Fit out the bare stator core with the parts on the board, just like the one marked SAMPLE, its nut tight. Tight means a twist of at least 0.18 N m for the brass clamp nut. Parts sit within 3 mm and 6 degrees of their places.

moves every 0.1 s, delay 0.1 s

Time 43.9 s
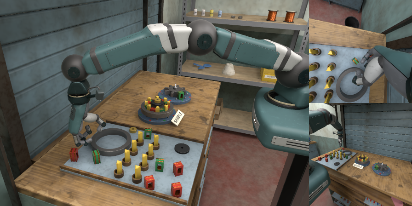C526 R456612416550579534434561455016t517525606i517569607m506544574e532533428

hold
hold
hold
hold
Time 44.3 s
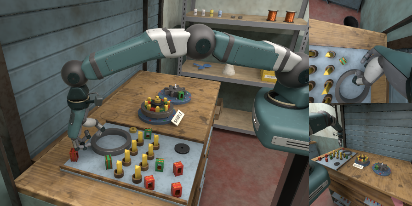C526 R456615415550580533433560456016t517525606i517569607m506544574e532535428

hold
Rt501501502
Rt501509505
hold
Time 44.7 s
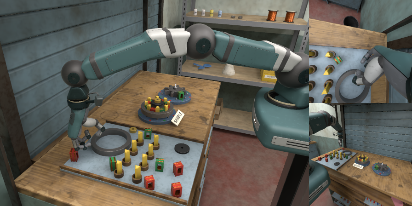C526 R456615416550580533433560456016t517525606i517569607m506544574e532535428

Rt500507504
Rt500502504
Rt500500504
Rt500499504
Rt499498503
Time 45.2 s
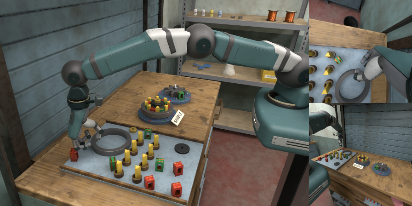C526 R456615416550580533433560456011t517530619i517569607m506544574e532535428

Rt499498503
Rt499498503
Rt499498503
Rt500497503
R501500501500501500500t500492501
R504496503500505500500t500491492
R508492508500512500500t500492486
R516493515500522500500
R523496520500531500500t500500493
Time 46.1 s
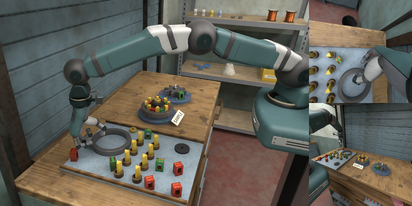C526 R457613417553580529430560462019t517522613i517569607m506544574e533530429

R526498523500536500500t500504498
R527499524500538500500t500507499i500497499m500500499
R528500525500538500500t500501500i500499500m500500499
R528500525500537500500t500504499i500495499m500500498
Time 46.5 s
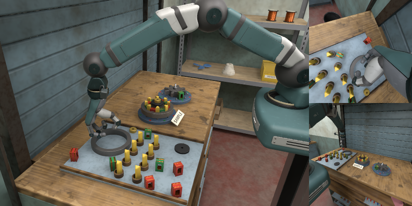C526 R468612425560580500420560500017t517524606i517568607m506544574e540515435

R528499524500538499500t500499500i499502501m500500501
R527499524500538499500
R527500524500538500500i499503501
R528500524500538500500i500501500
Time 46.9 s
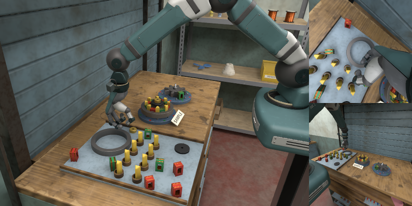C526 R480612434551580467433560543015t517525606i517568608m506543574e548503441

R528500524500538500500
R527500523500537500500
R526500522500536499500
R524501520500533499500
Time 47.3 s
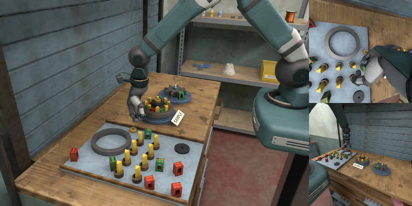C526 R490612444525580445466560573016t517525606i517569608m506544574e556494446

R518505515500524500500
R510508508500514500500
R504506504
R501503501
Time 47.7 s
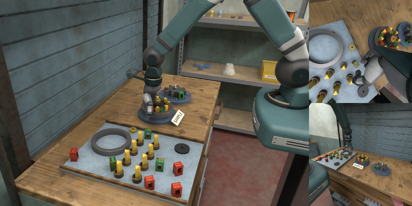C526 R497614450503580440495560580016t517525606i517569608m506544574e561491449

R500500500500500500500
hold
hold
Rt501504503
Rt501510504
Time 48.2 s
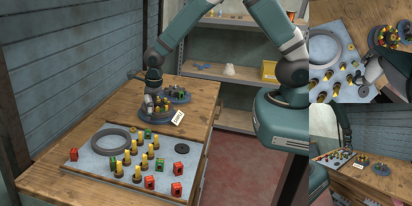C526 R498615450503580440496560580016t517525606i517569608m506544574e561491449

Rt501510504
Rt500506504
Rt500502504
Rt500499504
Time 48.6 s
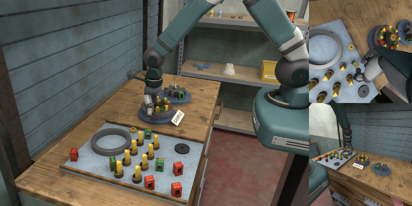C526 R498615450503580440496560580007t518534611i517569608m506544574e561491449

Rt500499504
Rt500498504
Rt499498504
Rt499497503
Rt499497503
Rt499497503
R500502500t499497503
R500510499t500497502
R500518498t500498502
R500523498500501500500t500500501
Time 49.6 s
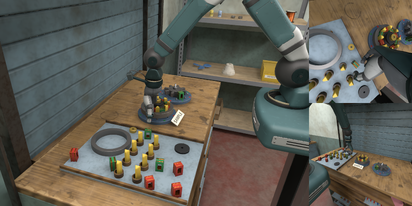C526 R498616450503580440496560580014t516527622i517569608m506544574e560492449

R500523499500501500500
R500517498t500499500
R500509496
hold
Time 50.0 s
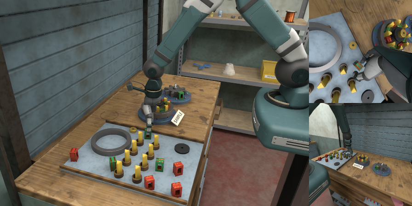C526 R497625449503580440497560580015t516527623i517569608m506544574e555496450

Rt500501500
Rt500501500
R500500500
Rt499484501
Rt500501500
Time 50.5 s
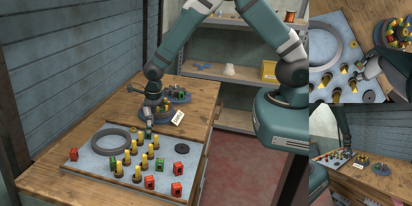C526 R497626449503580440497560580015t516526623i517569608m506544574e554497449

Rt501522497
hold
Rt501520497
Rt501509498
